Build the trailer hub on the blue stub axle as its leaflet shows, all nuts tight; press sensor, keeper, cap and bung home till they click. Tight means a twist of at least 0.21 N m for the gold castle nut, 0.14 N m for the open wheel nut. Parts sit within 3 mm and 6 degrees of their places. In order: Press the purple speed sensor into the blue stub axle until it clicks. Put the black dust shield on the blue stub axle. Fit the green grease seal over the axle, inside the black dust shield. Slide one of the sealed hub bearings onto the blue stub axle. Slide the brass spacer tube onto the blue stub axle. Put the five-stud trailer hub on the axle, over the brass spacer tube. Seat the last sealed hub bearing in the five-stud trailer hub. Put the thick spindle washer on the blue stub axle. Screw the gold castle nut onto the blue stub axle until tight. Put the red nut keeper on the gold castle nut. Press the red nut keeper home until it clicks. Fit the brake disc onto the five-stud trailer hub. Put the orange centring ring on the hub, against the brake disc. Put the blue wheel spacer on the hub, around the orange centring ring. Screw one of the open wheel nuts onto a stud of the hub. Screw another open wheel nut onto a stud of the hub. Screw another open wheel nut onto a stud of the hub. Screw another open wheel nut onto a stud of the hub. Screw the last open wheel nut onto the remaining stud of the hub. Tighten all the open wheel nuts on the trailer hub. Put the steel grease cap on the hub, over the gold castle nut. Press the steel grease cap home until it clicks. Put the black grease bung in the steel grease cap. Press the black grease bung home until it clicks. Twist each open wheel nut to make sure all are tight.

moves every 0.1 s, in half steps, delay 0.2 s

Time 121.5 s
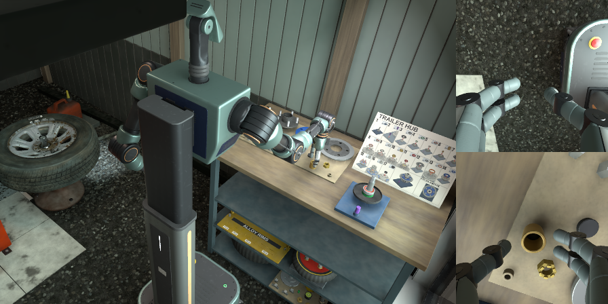C539 R624790600500600500513500599051t500466646i512534647m488534647e574727538 L430865587490599506574512433030t500524645i512477647m488477647e412742544

Rt500503499i500497499m500498499
Rt500499500i500499500m500499500
Rt500497501
Rt500503501i500496501m500497501
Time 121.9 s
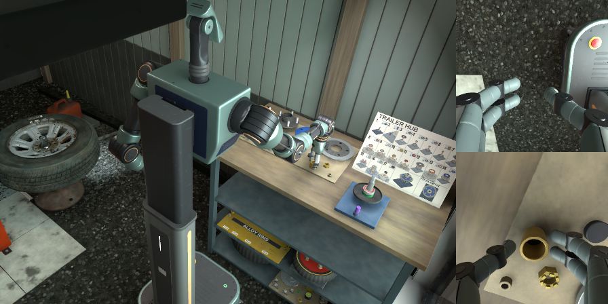C539 R624794600500600500513500599042t500470645i512530646m488530646e575726538 L430865587490599506574512433030t500524645i512477647m488477647e412742544

Ri500495500m500496500
Rt500505500i500495500m500495500
Rt500505500i500494500m500495500
Rt500505500i500495500m500495500
Rt500505500i500495500m500495500
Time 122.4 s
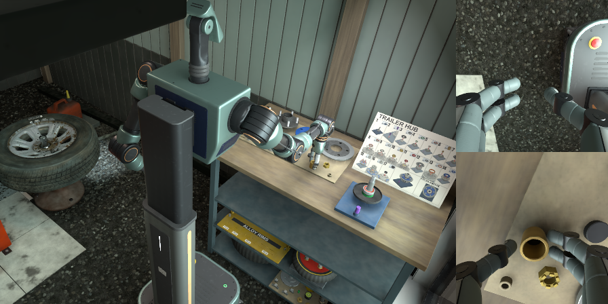C539 R624794600500600500513500599037t500473645i512526647m488527647e575726538 L430865587490599506574512433030t500524645i512477647m488477647e412742544

Rt500505500i500499500m500495500
Rt500501500m500495500
Rt500501500i500498500m500499500
Rt500507498i500493498m500496499
